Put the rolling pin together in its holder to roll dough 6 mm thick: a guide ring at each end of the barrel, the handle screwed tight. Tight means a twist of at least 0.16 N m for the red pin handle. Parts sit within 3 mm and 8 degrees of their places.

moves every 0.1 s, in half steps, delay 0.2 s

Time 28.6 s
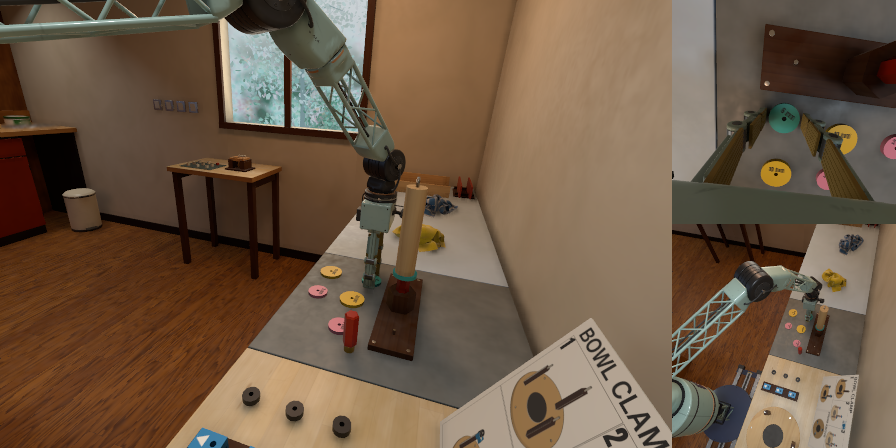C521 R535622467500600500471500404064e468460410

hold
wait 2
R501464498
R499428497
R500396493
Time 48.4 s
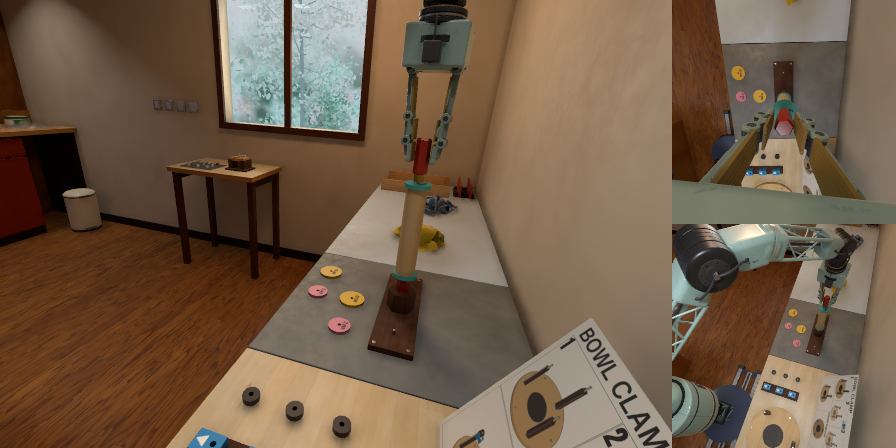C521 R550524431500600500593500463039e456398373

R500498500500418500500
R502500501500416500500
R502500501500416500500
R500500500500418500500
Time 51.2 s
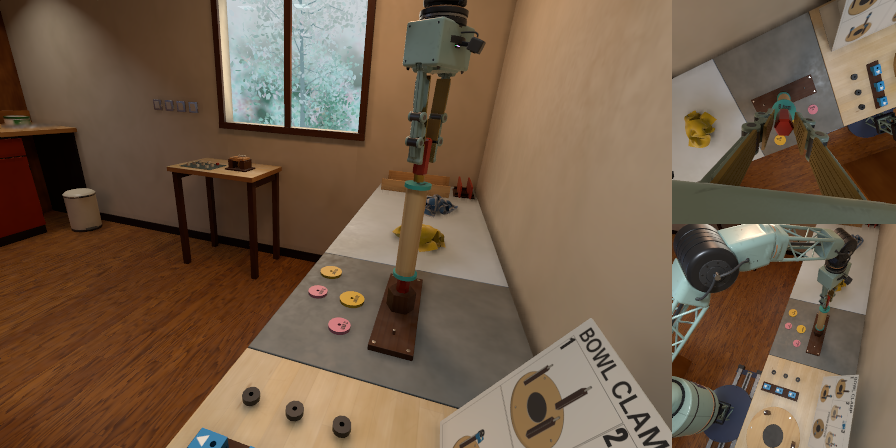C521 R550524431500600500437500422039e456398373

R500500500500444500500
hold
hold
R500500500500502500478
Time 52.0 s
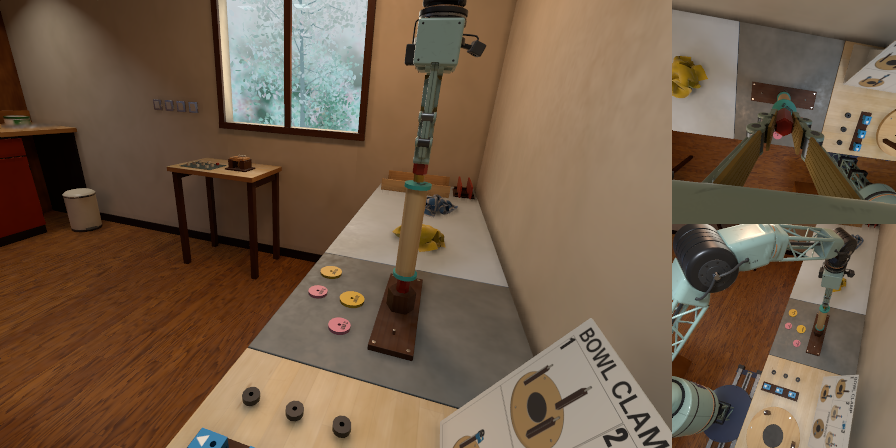C521 R550524431500600500472500404027e456398373

hold
R500500500500534500500
R500500500500568500500
R500500500500582500500
R500500500500582500500
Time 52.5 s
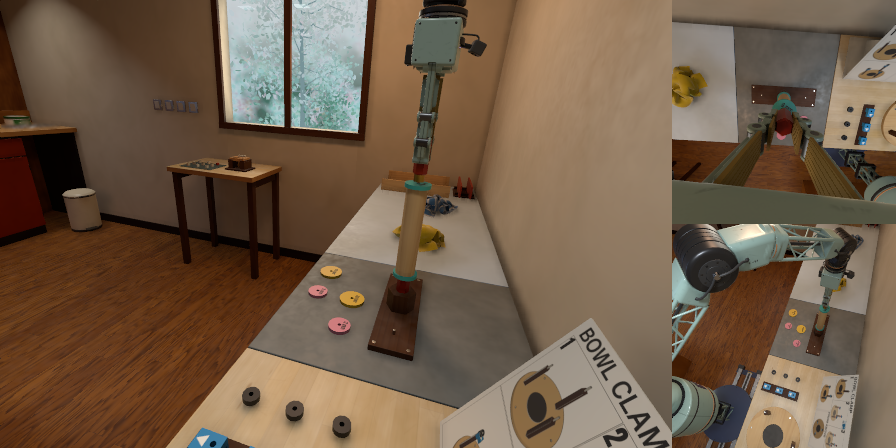C521 R550524431500600500450500414027e456398373

R500500500500584500500
R500500500500584500500
R500500500500584500500
R500500500500582500500
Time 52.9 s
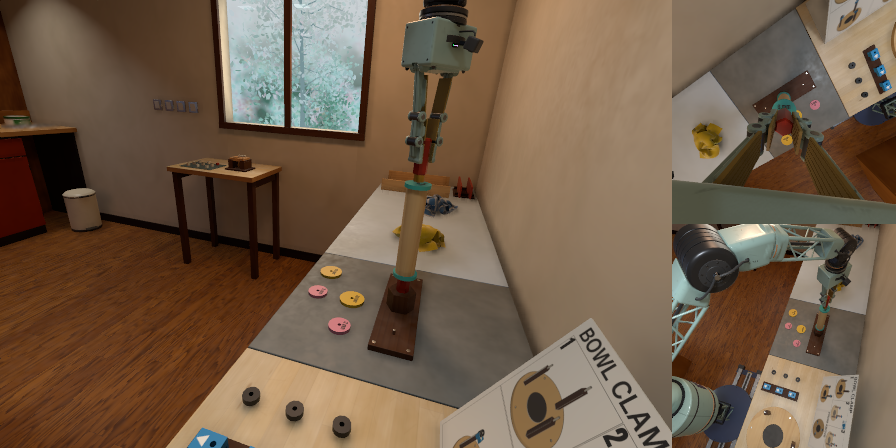C521 R550524431500600500412500452027e456398373

R500500500500582500500
R500500500500584500500
R500500500500584500500
R500500500500582500500
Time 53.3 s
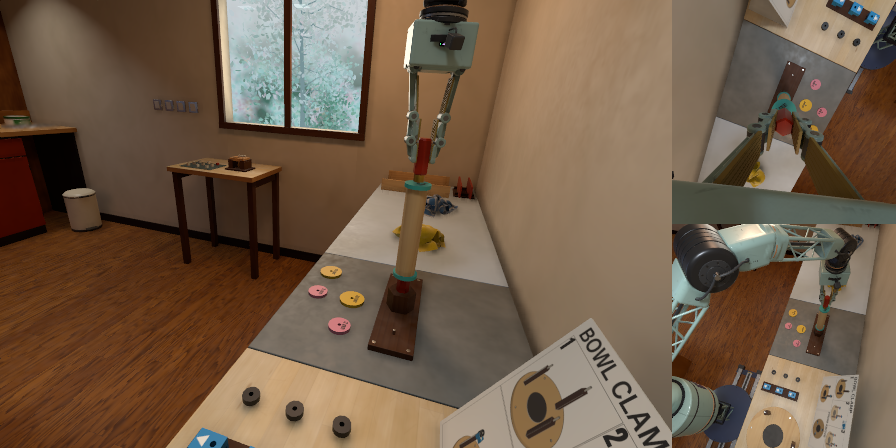C521 R550524431500600500401500512027e456398373

R500500500500582500500
R500500500500584500500
R500500500500584500500
R500500500500582500500
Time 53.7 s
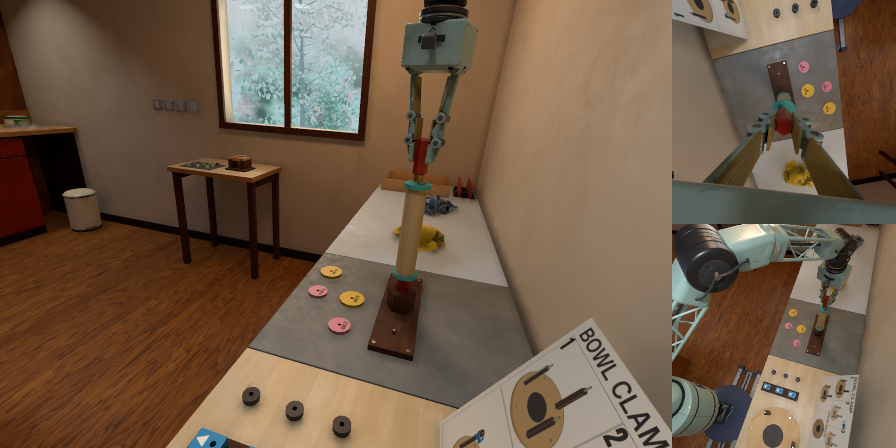C521 R550524431500600500426500567027e456398373

R500500500500582500500
R500500500500582500500
R500500500500584500500
R500500500500584500500
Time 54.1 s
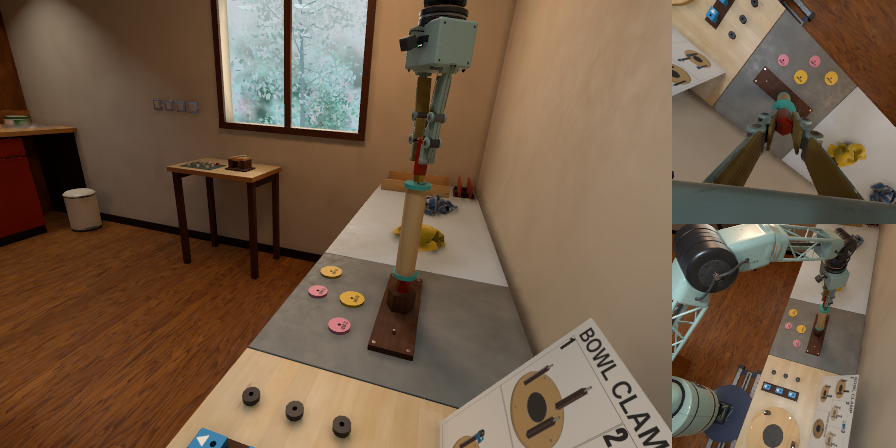C521 R550524431500600500478500598027e456398373

R500500500500582500500
R500500500500582500500
R500500500500584500500
R500500500500584500500
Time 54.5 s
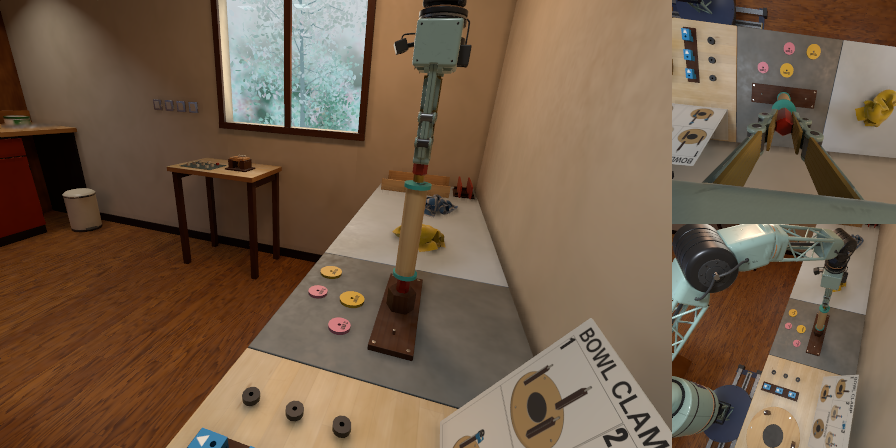C521 R550524431500600500539500592027e456397373

R500500500500582500500
R500500500500582500500
R500500500500582500500
R500500500500584500500
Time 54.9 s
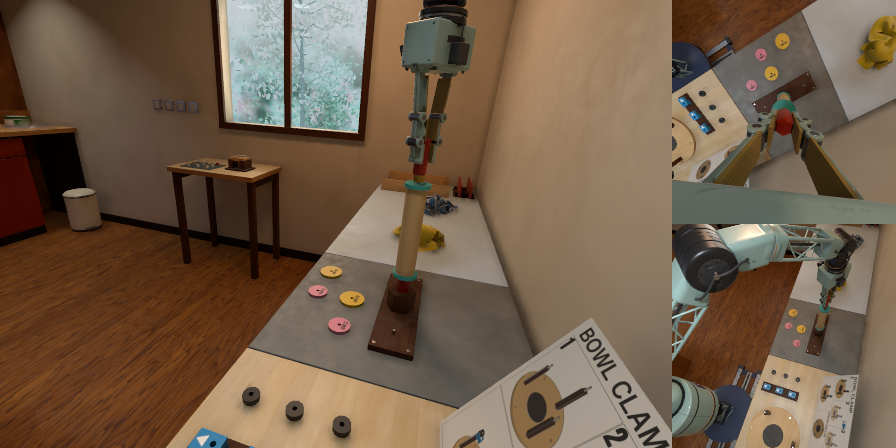C521 R550524431500600500585500552027e456397373

R500500500500584500500
R500500500500582500500
R500500500500582500500
R500500500500584500500
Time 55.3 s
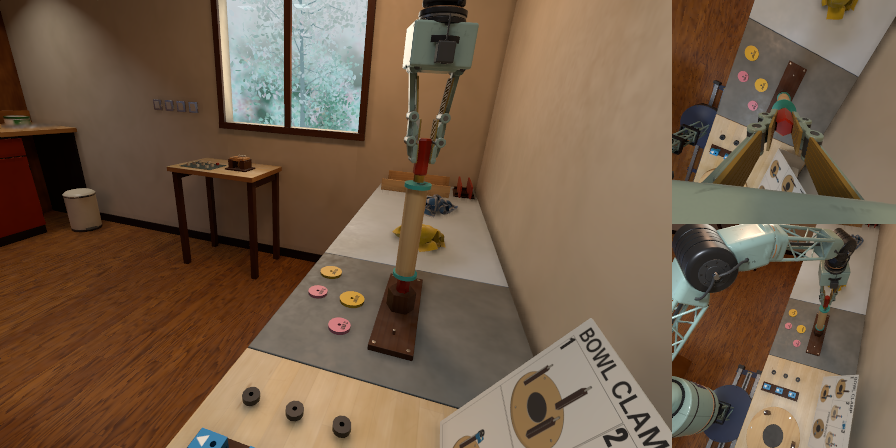C521 R550524431500600500600500493027e456397373

R500500500500584500500
R500500500500572500512
R500500500500542500500
hold
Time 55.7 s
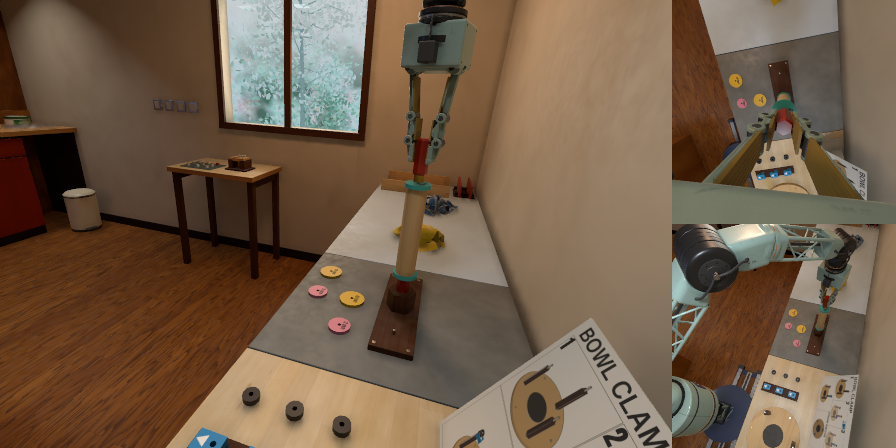C521 R550524431500600500574500433029e456398373

hold
R500500500500488500500
R500500500500458500500
R500500500500430500500
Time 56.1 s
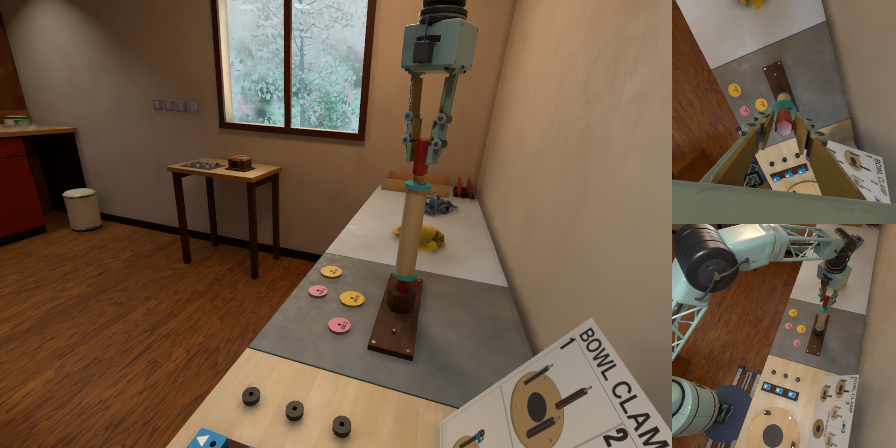C521 R550524431500600500570500429039e456398373

R500500500500418500500
R500500500500416500500
R500500500500416500500
R500500500500418500500
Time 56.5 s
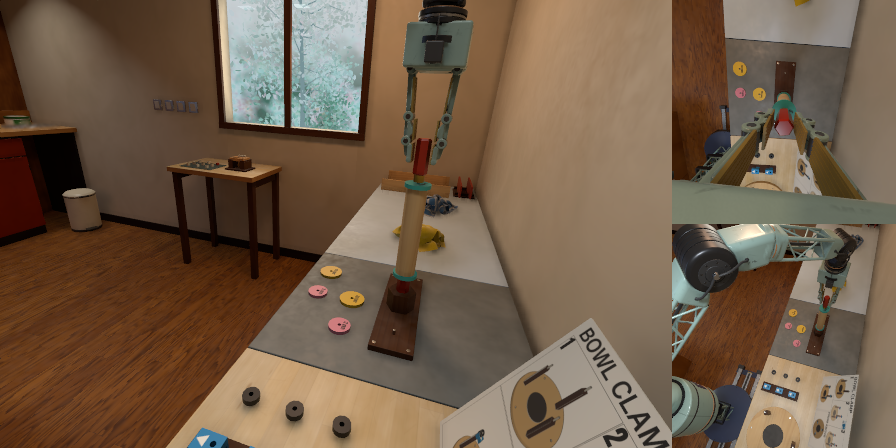C521 R550524431500600500596500472039e456397373

R500500500500418500500
R500500500500416500500
R500500500499416502500
R500500500499418502500
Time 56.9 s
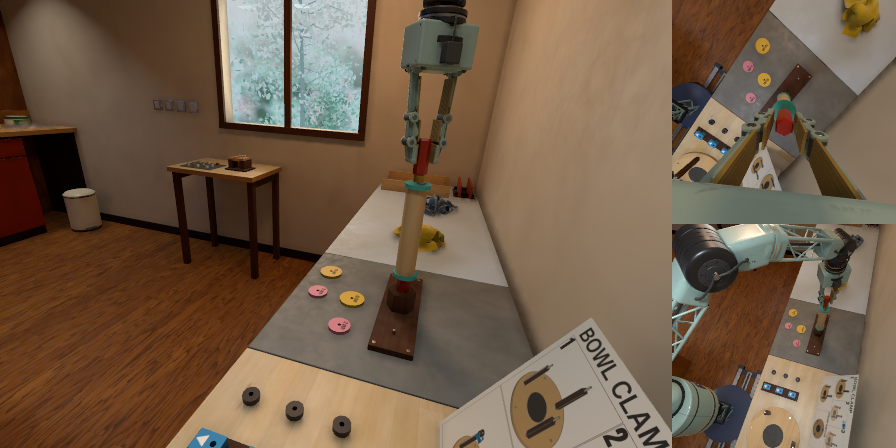C521 R550524431500600500592500540039e456397373

R500500500500418500500
R498500499500418500500
R500500500500418500500
R502502501500416500500
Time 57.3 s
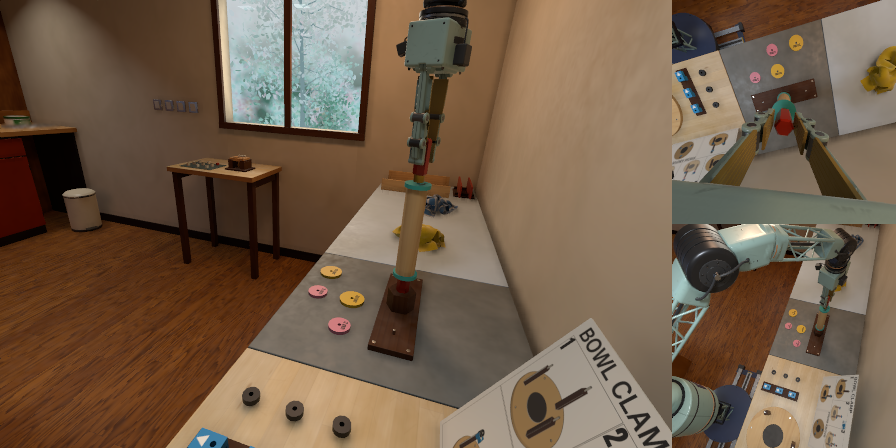C521 R550524431500600500558500581039e456398373

R500500500500416500500
R500498500500418500500
R500500500500418500500
R500502500500418500500
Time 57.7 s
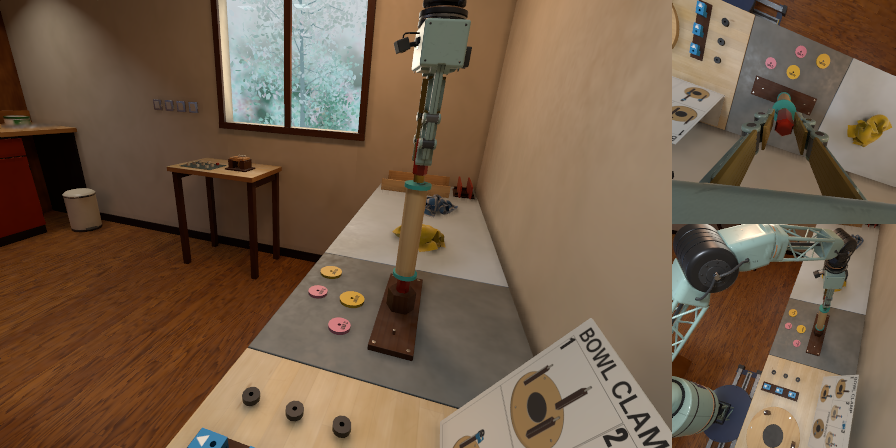C521 R550524431500600500500500600039e456398373

R500500500500418500500
R500498500500416500500
R500500500500416500500
R500500500500418500500
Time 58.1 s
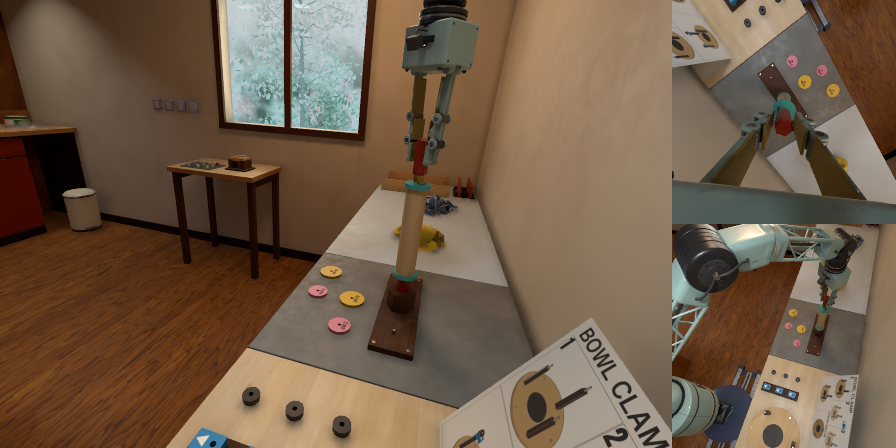C521 R550524431500600500442500582039e456398373

R500500500500418500500
R500500500500418500500
R500500500500418500500
R500500500500416500500
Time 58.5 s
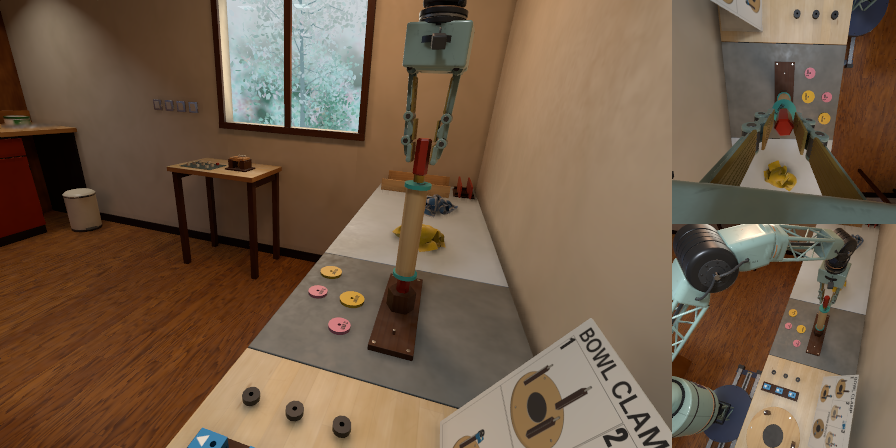C521 R550524431500600500406500533039e456398373

R500500500500416500500
R500500500500418500500
R500500500500418500500
R500500500500418500500
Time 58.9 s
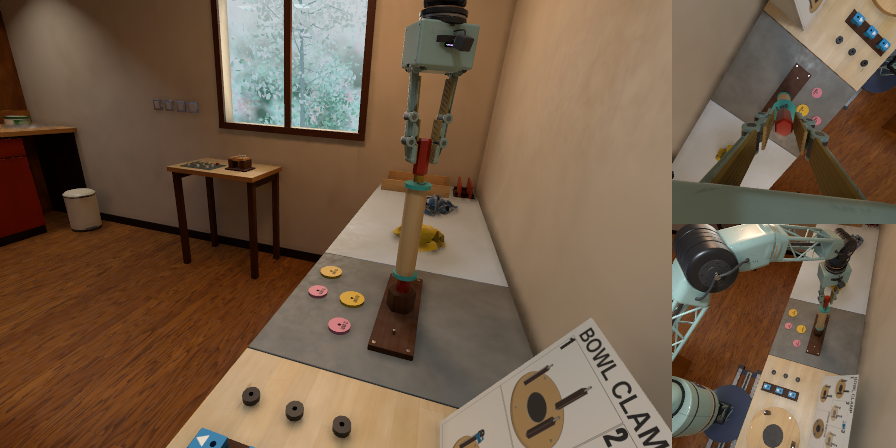C521 R550524431500600500404500472039e456398373

R500500500500416500500
R500500500500416500500
R500500500500418500500
R500500500500434500500
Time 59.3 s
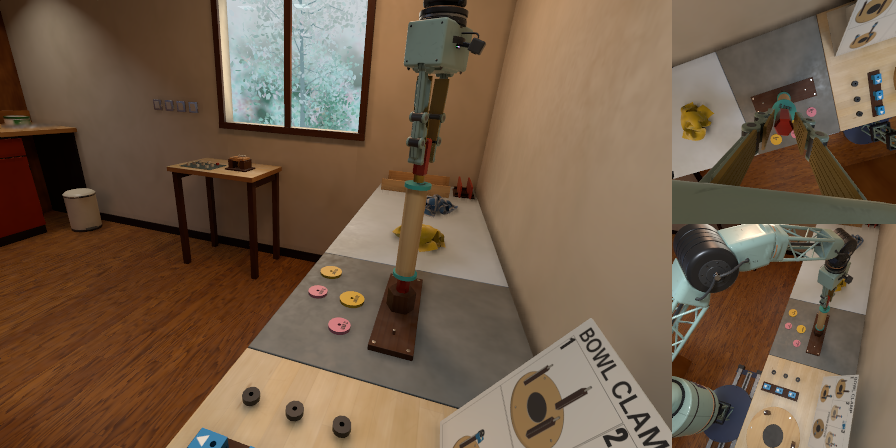C521 R550524431500600500438500421039e456398373

R500500500500466500500
R500500500500490500500
hold
R500500500500502500478
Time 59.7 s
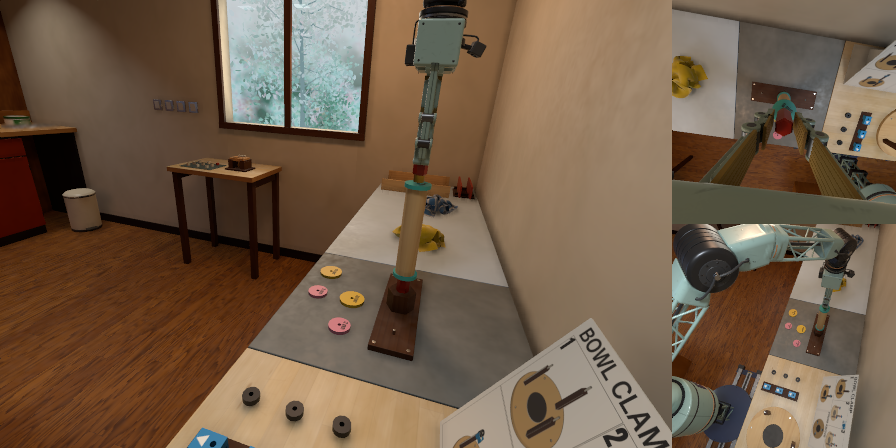C521 R550524431500600500473500404039e456398373

hold
hold
hold
hold
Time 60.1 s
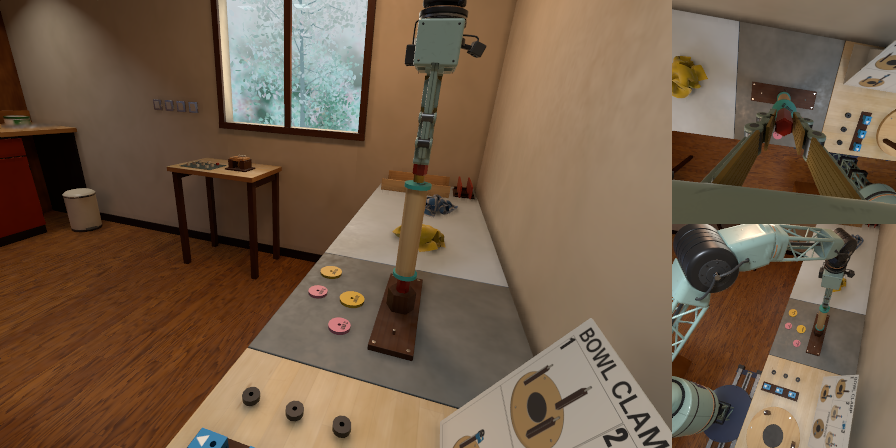C521 R550524431500600500472500404027e456398373

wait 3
R500500500500534500500
R500500500500568500500
R500500500500582500500
R500500500500582500500
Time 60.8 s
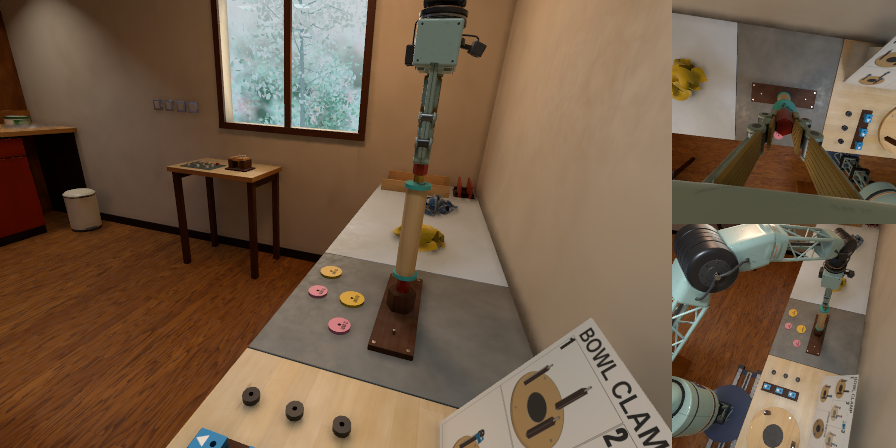C521 R550524431500600500463500407027e456398373

R500500500500584500500
R500500500500584500500
R500500500500584500500
R500500500500582500500
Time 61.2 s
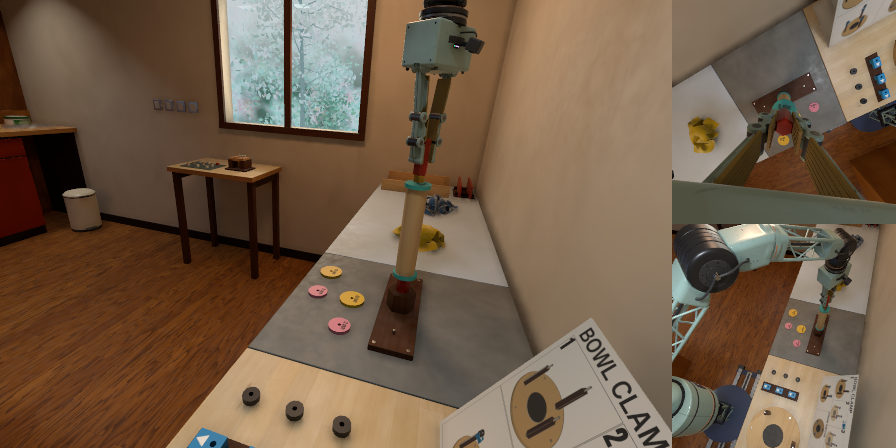C521 R550524431500600500416500445027e456398373

R500500500500582500500
R500500500500582500500
R500500500500584500500
R500500500500584500500
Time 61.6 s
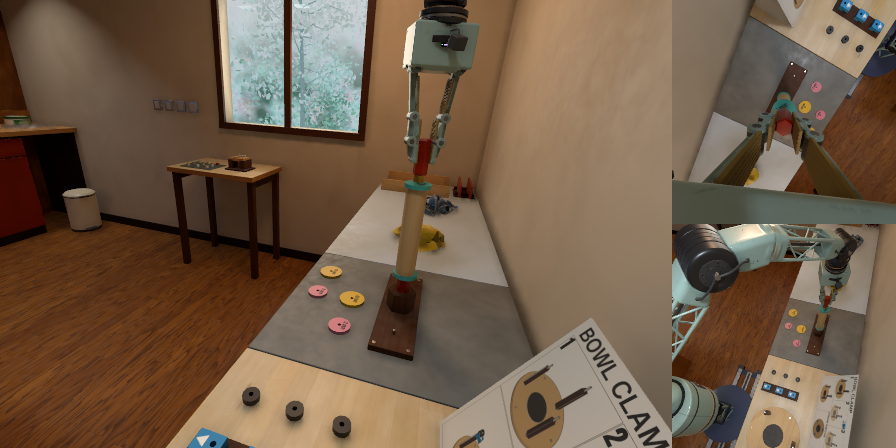C521 R550524431500600500400500504027e456398373

R500500500500582500500
R500500500500582500500
R500500500500584500500
R500500500500584500500
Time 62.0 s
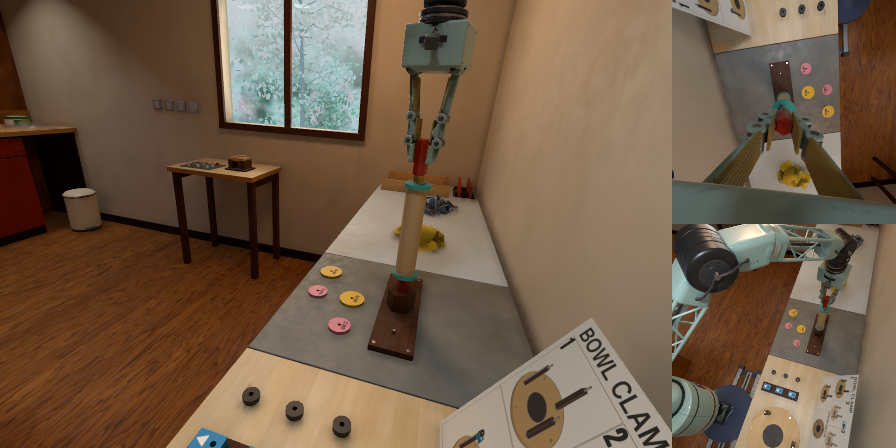C521 R550524431500600500421500561027e456398373

R500500500500582500500
R500500500500582500500
R500500500500584500500
R500500500500584500500
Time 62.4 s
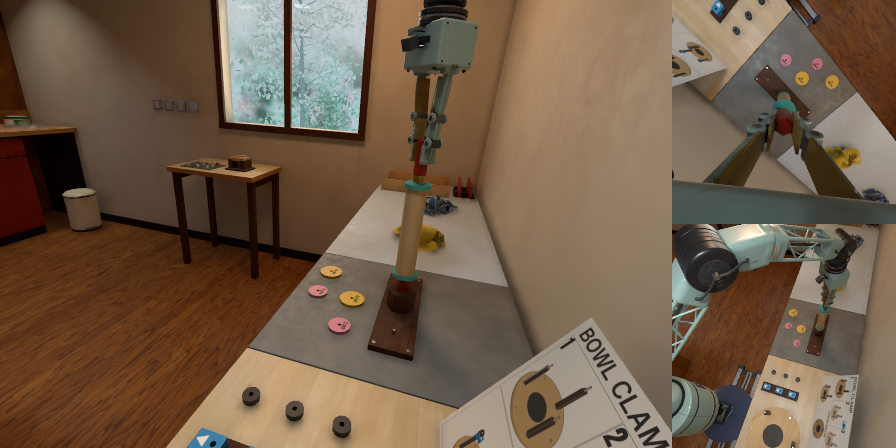C521 R550524431500600500471500596027e456398373

R500500500500582500500
R500500500500582500500
R500500500500582500500
R500500500500584500500
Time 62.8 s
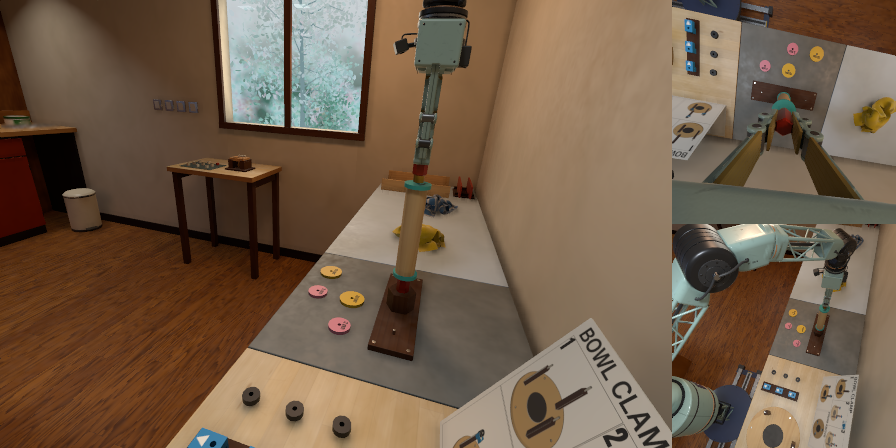C521 R550524431500600500539500592027e456397373

R500500500500584500500
R500500500500582500500
R500500500500582500500
R500500500500584500500
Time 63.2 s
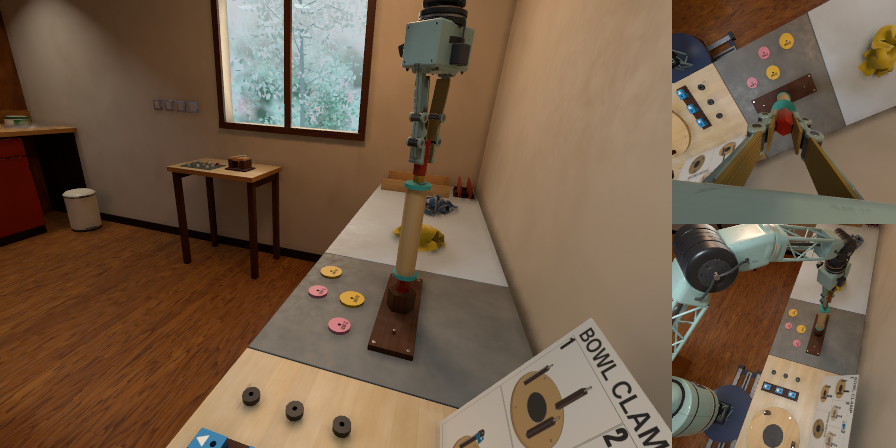C521 R550524431500600500581500559027e456397373

R500500500500584500500
R500500500500582500500
R500500500500582500500
R500500500500584500500
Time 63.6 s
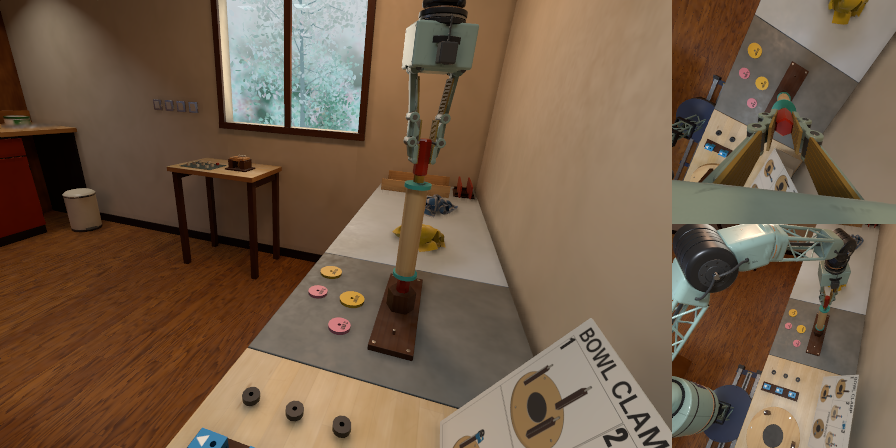C521 R550524431500600500600500493027e456398373

R500500500500584500500
R500500500500572500512
R500500500500542500500
hold
